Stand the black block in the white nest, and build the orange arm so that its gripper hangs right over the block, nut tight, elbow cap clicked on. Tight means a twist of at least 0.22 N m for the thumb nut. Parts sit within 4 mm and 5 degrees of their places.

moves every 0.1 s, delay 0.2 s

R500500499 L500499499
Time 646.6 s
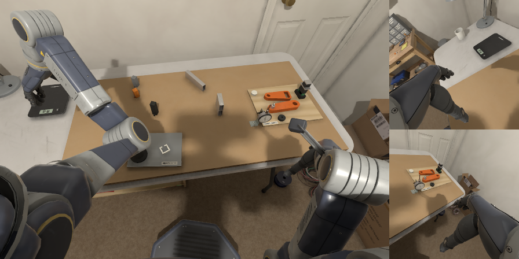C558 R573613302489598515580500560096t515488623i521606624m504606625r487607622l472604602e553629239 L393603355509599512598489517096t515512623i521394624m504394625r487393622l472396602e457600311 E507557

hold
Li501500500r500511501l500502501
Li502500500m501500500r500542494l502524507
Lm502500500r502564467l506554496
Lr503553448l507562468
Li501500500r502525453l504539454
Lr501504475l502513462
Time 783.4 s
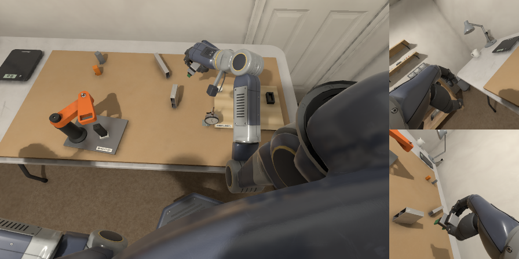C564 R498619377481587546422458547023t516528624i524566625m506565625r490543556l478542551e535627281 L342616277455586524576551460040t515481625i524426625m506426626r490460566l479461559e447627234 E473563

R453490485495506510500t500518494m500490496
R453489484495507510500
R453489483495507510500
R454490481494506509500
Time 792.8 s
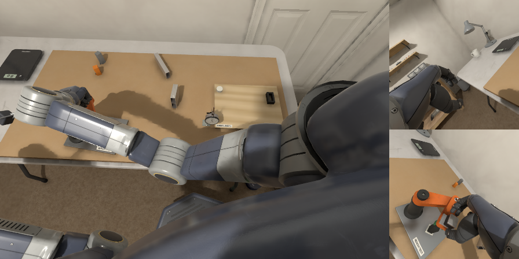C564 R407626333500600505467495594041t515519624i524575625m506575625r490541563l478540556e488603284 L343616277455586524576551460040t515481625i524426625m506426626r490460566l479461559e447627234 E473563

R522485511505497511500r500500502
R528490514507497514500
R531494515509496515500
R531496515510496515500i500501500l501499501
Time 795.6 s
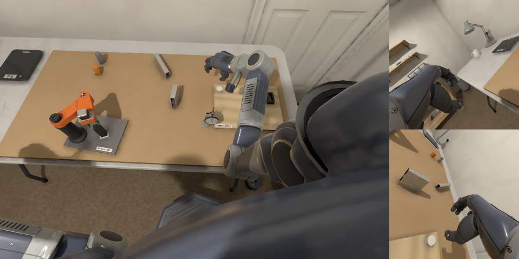C564 R523644391494595531421477556049t515515624i524579625m506579625r490541566l479539560e534625290 L342616277455586524576551460040t515481625i524426625m506426626r490460566l479461559e447627234 E473563

R510523505485497497500
R507522503487498498500
R504517502491499498500
R502512500495500499500
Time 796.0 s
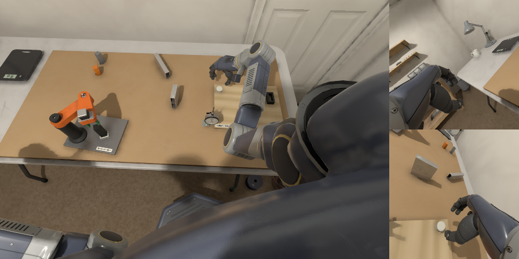C564 R529656393499600505417496555049t515515624i524579625m506579625r490541566l479539560e535618306 L342616277455586524576551460040t515481625i524426625m506426626r490460566l479461559e447627234 E473563

R500506499498500500500
hold
hold
hold
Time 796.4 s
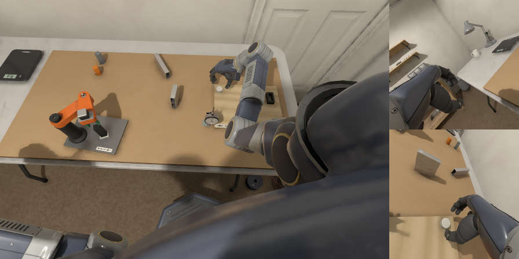C564 R529659393500600500416500555049t515515624i524579625m506579625r490541566l479539560e535617308 L342616277455586524576551460040t515481625i524426625m506426626r490460566l479461559e447627234 E473563

hold
hold
R499500499
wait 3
R501505499
R501512499t500501500
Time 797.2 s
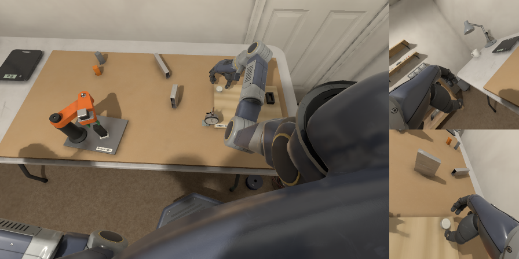C564 R529660393500600500416500555049t515515624i524579625m506579625r490541566l479539560e535617308 L342616277455586524576551460040t515481625i524426625m506426626r490460566l479461559e447627234 E473563

R501515499t501506499i500498500m500498500r500500499l500500499
R500514499t500503500i500497500m500497500r500499500l500501500
R500511499t501506500r500500499l500500499
R500508499t501515498i499492499m500493499r500500497l500500498
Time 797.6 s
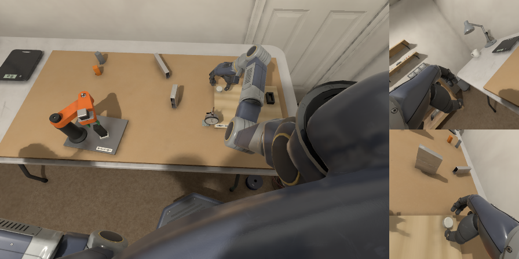C564 R529664393500600500416500555048t515516624i524579625m506579625r490541566l479539559e536617307 L342616277455586524576551460040t515481625i524426625m506426626r490460566l479461559e447627234 E473563

R500504500t500503500i500498500m500499500r499500500l500499500
Rt499495500i500501500r500500501l500500501
hold
Rt500502501i500496501m500497501
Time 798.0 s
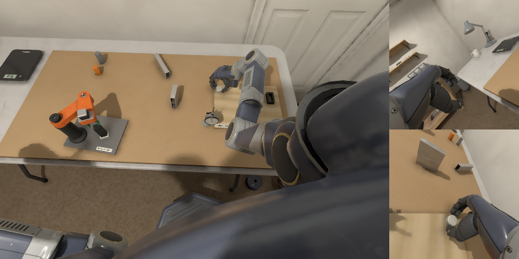C564 R529668393500600500416500555030t516527623i523572625m506573624r490540564l479539558e536618307 L342616277455586524576551460040t515481625i524426625m506426626r490460566l479461559e447627234 E473563

Rt500504500i500490500m500490500
Ri500490500
Rt500505500m500495500
Rm500498500
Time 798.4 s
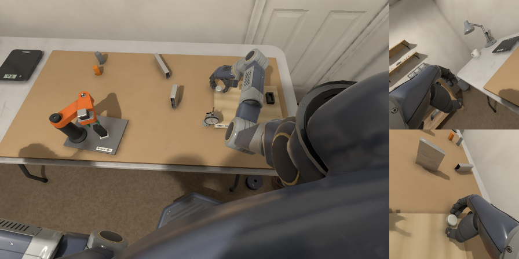C564 R529668393500600500416500555033t515523625i524571626m506572625r490540566l478539559e536618307 L342616277455586524576551460040t515481625i524426625m506426626r490460566l479461559e447627234 E473563

Rt500499500m501500500
Rt501512497i499493498m500493498r500500499l501500499
Rt502524492i498487496m500488495r500500497l501500497
Rt503527491i498486496m499487495
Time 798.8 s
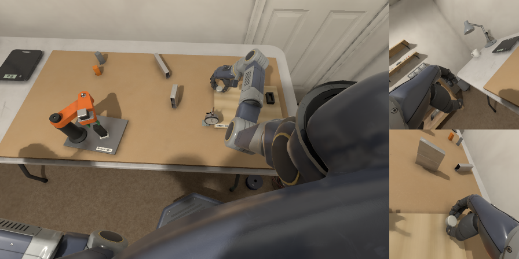C564 R529668393500600500416500555026t515525625i524566625m506566625r490540566l478539559e536618307 L342616277455586524576551460040t515481625i524426625m506426626r490460566l479461559e447627234 E473563

Rt502525492r500500497
Rt502522493i498488496m500489496r500500497l501500498
Rt502519495i499489497m500490497l501500498
Rt502516496i499491498m500492498r500500497l500500498
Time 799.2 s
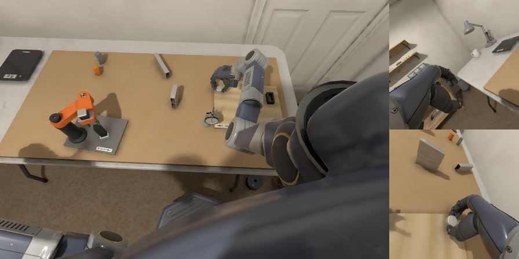C564 R529668393500600500416500555022t515527624i524564625m506564625r490540563l479539557e536618307 L342616277455586524576551460040t515481625i524426625m506426626r490460566l479461559e447627234 E473563

R500497499t501512497i499494498m500494498r500500497l500500498
R500489498502500500500t501509498i499495499m500496499l500500498
R500481498504500500500t500507499i499496499m500497499r500501497l500501498
R498474497509500501500t500505499i500497499m500498499r499501499
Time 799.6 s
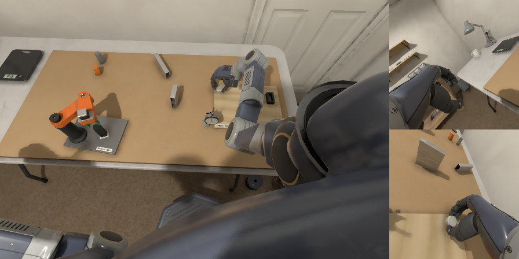C564 R529668393500600500417500555023t515526624i524564625m506564625r490540560l479539554e536618307 L342616277455586524576551460040t515481625i524426625m506426626r490460566l479461559e447627234 E473563

R496470495515500502500t500505499r499502500l500501500
R494469494517500502500t501504499i500498499m500499499
R492470494518500503500t501505499m500498499r500501501l500500501
R487470493518500504500t501508498i499496499m500497499
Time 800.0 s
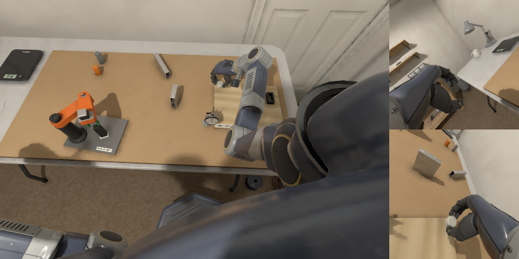C564 R528657392498599514417491554024t515525624i524564625m506565625r490541558l479540552e535621301 L342616277455586524576551460040t515481625i524426625m506426626r490460566l479461559e447627234 E473563

R483470492517500504500t501512497i499494498m500495498r500500499l500501500
R476467490515499505500t501514497i498493499m500494498r500501498l500501499
R469465488512499506500t501514496i498492498m500493497l500501498
R463466488506499506500t501515496r500501498
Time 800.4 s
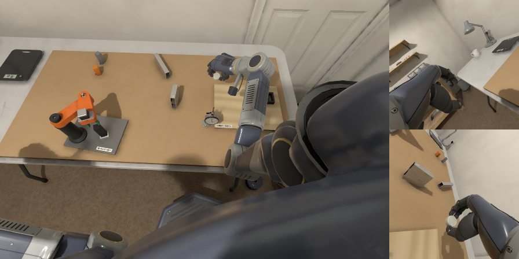C564 R522644391494592540418473550024t515526624i524564625m506565625r490542559l478540553e535625288 L342616277455586524576551460040t515481625i524426625m506426626r490460566l479461559e447627234 E473563

R459469488501498506500t501513497
R457473487499498506500i499493498m499494498
R455477487498498506500
R454480486498498506500
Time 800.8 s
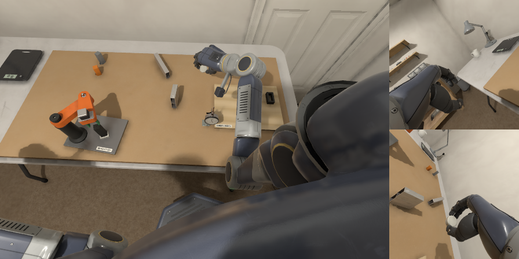C564 R506629386485586549420461545023t515526624i523564625m506565625r490543556l478541551e535626283 L342616277455586524576551460040t515481625i524426625m506426626r490460566l479461559e447627234 E473563

R453482485498498506500t501512497i499494498
R452485485497498506500t501511497m500495498
R451487486497499506500m500495499
R451490486498499505500
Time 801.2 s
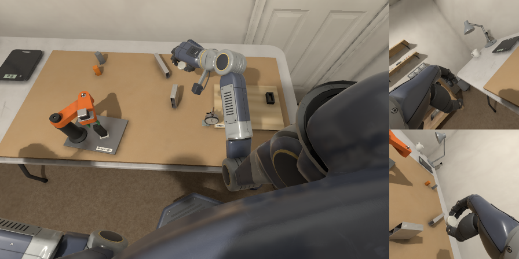C564 R486620380477586546422455544023t515526624i524564625m506564625r490543556l478541551e533626283 L342616277455586524576551460040t515481625i524426625m506426626r490460566l479461559e447627234 E473563

R451492485498498505500t501513497i499493498
R451494485497498505500t501514497m500494498e485497503
R450495485497498505500
R450496485498498505500t501513497
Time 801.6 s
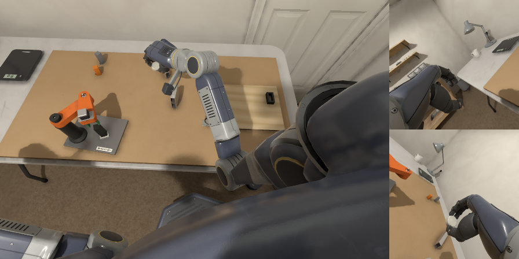C564 R463616374469586541425451544023t515526624i523564625m506564625r490543556l478541551e529625285 L342616277455586524576551460040t515481625i524426625m506426626r490460566l479461559e447627234 E473563

R451498485498499505500
R450500485497499504500t500511498i499494499m500495498
R450501485495499502500t500510498
R452501487492499497500
